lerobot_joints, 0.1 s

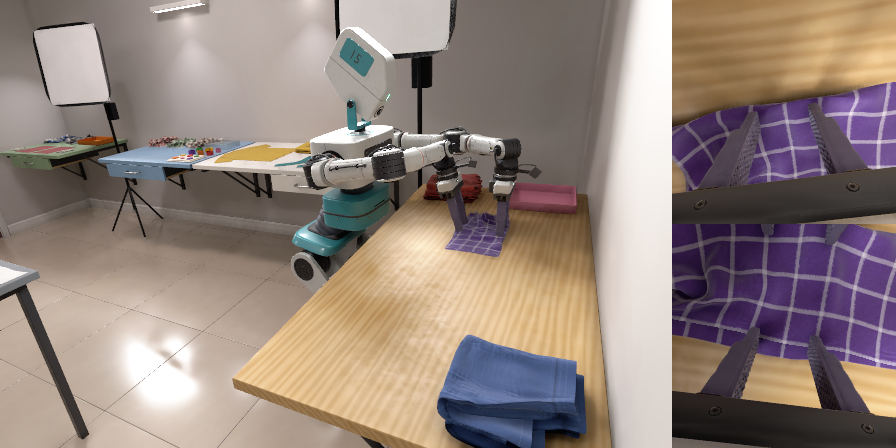R joints 103 16 -96 105 -95 82 84, 453 -5 804, 28 3 -96, 9 -100 0, 56. L joints 94 -3 -85 42 -90 96 50, 580 6 806, 0 0 -100, 9 -100 0, 56. Torso joints 188. Base. Camera 862 -1292 1369, -54 75 -38, 83 56 -8
{"right_j1.pos": 102.9, "right_j2.pos": 16.4, "right_j3.pos": -96.4, "right_j4.pos": 104.5, "right_j5.pos": -94.8, "right_j6.pos": 82.1, "right_j7.pos": 84.0, "right_grip.pos": 44, "left_j1.pos": 93.8, "left_j2.pos": -3.0, "left_j3.pos": -85.4, "left_j4.pos": 42.3, "left_j5.pos": -90.5, "left_j6.pos": 95.9, "left_j7.pos": 50.4, "left_grip.pos": 44, "t1.pos": 188.3, "forward.pos": 0.0, "left.pos": 0.0, "turn_left.pos": 0.0}

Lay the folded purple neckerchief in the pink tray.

{"right_j1.pos": 102.4, "right_j2.pos": 16.4, "right_j3.pos": -96.8, "right_j4.pos": 104.5, "right_j5.pos": -95.5, "right_j6.pos": 81.6, "right_j7.pos": 84.0, "right_grip.pos": 44, "left_j1.pos": 93.2, "left_j2.pos": -2.8, "left_j3.pos": -85.6, "left_j4.pos": 42.6, "left_j5.pos": -90.7, "left_j6.pos": 95.3, "left_j7.pos": 50.4, "left_grip.pos": 44, "t1.pos": 188.3, "forward.pos": 0.0, "left.pos": 0.1, "turn_left.pos": 0.0}
